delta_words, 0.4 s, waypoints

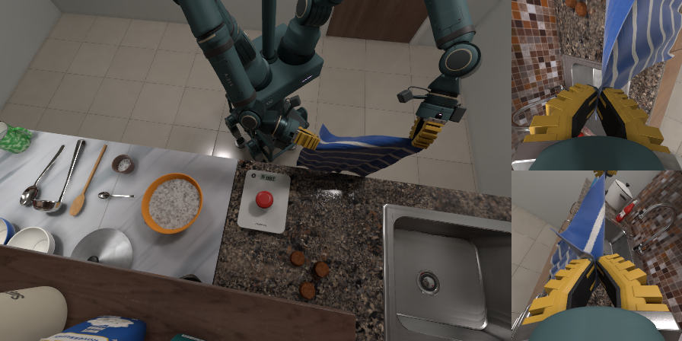R 149 608 306, 91 26 -32, -4 -72 -70, 0. L 413 561 276, -20 71 -68, 25 71 66, 0. Camera 840, -3 94 34, 100 3 0

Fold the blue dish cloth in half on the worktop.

R up 12 near 4 tipleft 1 close 1 L right 2 up 20 near 7
